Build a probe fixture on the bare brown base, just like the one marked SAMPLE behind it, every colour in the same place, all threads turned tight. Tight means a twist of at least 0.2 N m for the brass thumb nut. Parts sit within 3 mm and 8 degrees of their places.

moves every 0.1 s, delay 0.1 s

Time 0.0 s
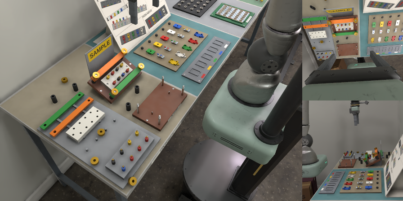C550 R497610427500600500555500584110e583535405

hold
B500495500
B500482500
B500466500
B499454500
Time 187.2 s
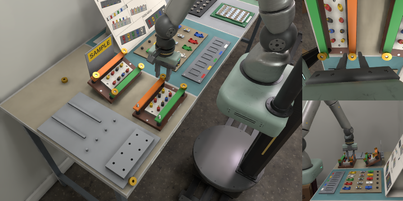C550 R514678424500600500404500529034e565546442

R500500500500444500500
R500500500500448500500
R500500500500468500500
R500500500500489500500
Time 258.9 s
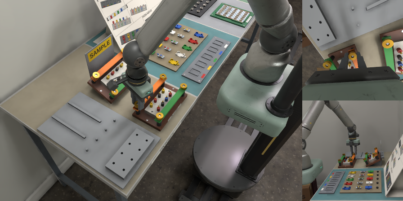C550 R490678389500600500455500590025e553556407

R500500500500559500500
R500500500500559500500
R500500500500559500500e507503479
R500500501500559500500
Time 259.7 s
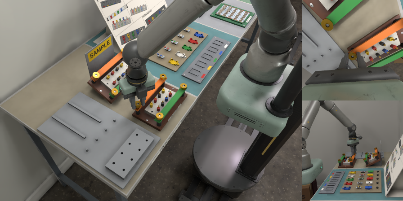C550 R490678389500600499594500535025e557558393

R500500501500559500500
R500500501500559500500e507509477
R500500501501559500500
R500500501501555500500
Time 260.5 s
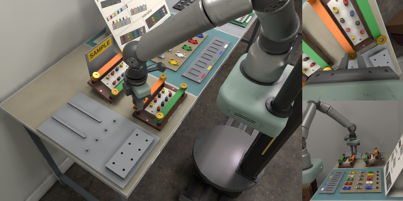C550 R490678389500600500547500412025e561564378

R501500501501476500510
R501500501501453500509
R500500500500446500500
R500500499500445500500
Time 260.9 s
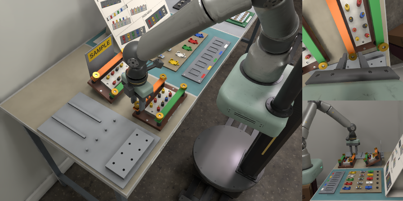C550 R490678389500600500580500441034e560561384

R500500500500445500500
R500500500500446500500
R500500500500446500500e495495516
R500500500500446500500
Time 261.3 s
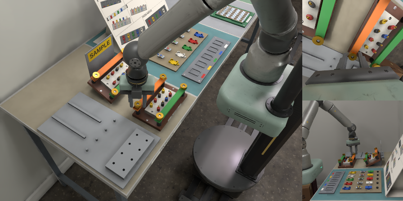C550 R490678389499600500600501509034e558559390

R500500500500446500500
R500500500500446499500
R500500499500446499500
R500500500500446500500
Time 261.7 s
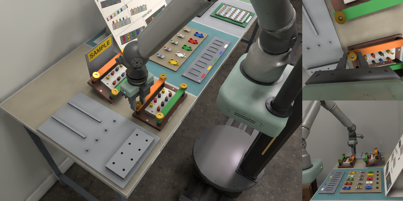C550 R490678389500600500561500579034e556557398

R500500500500446500500
R500500500500446500500
R500500500500446500500
R500499500500446500500e496499514
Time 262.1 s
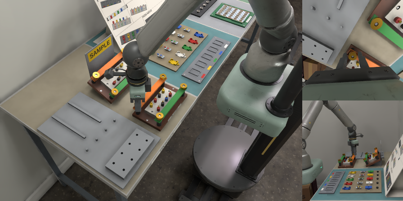C550 R490678389500600500483500599034e553556406

R500500500500446500500
R500500500500446500500
R500500501500446500500
R500500500500445500500
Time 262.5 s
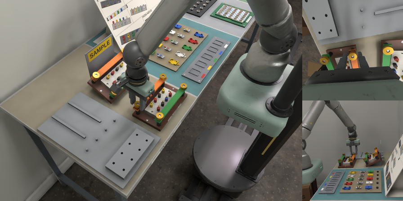C550 R490678389500600500411500546034e550556415

R500500500500445500500
R500500500500450500500
R500500500500469500500
hold
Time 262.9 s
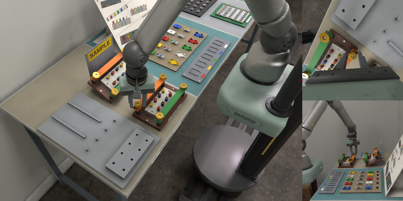C550 R490678389500600500403500477034e548557420

R500500500500499500500
hold
R500500500500504500466
R500501500500523500500
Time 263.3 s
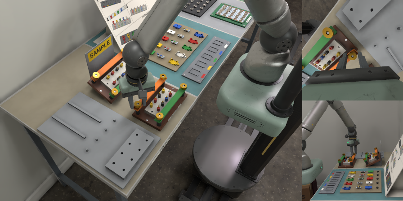C550 R490678389500600500405500469033e548557421

R500501500500544500500
R500501500500554500500
R500501500500555500500e507498479
R500501500500555500500
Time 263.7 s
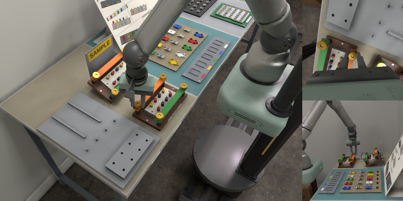C550 R490678389500600500406500533024e550556414

R500501500500555500500
R499501500500556500500
R499501500500556500500
R499501500500555500500
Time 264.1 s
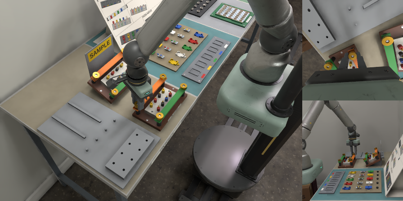C550 R490678389500600500461500592024e553556406

R499501500500555500500
R499501500500555500500
R499501500500555500500
R500501501500555500500
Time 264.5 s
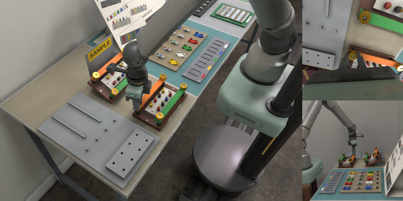C550 R490678389500600500542500591024e555557399

R500501500500555500500e507504478
R500500500500500500500
hold
hold
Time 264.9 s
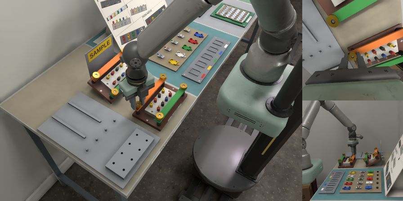C550 R490678389500600500574500567024e556557396

hold
hold
R500500500500503500500
R500500500500524500500
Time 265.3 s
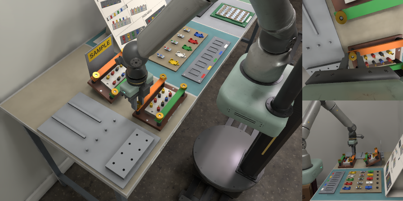C550 R490678389500600500568500573023e556557397

R500500500500547500500
R501500500500558500500
R500500501500556500500
R500500501500535500500
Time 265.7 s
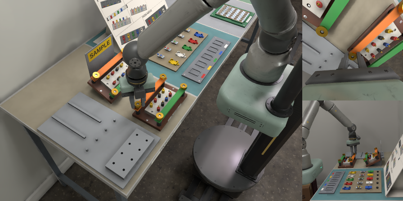C550 R490678389500600500600500505024e558559390

R500500500500512500500
R500500500500503501500
hold
hold
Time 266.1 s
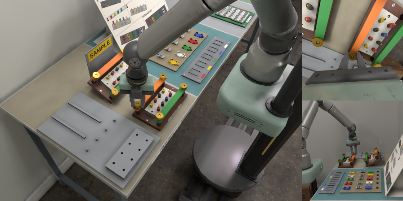C550 R490678389499600500600501494024e558559389

R500499500500500500526
R500497500
R500489500
R500478500
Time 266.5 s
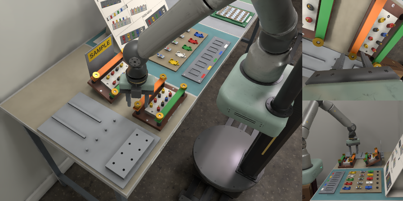C550 R490676389500600500600500494050e559558389

R500463500
R500451500
R500446500
R500447500
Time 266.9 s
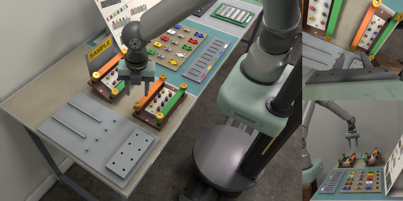C550 R490656389499600499600501494050e568551394

R500458500
R500472500501501499500
R500487500
R500497500
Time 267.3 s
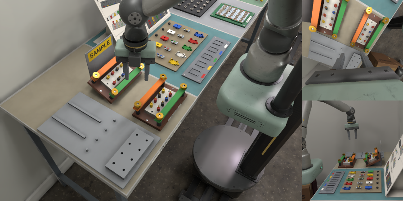C550 R490643389500600500600500493050e573547397

hold
hold
hold
hold
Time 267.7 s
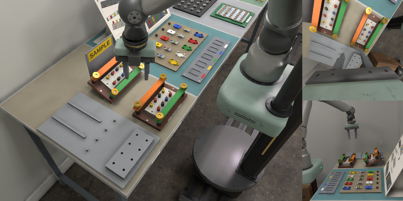C550 R490643389500600500600500493050e573547397

hold
hold
hold
hold
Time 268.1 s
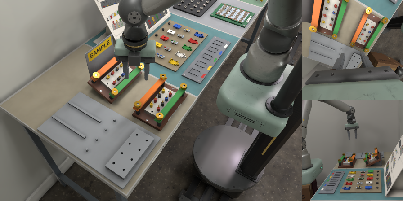C550 R490643389500600500600500493050e573547397

done
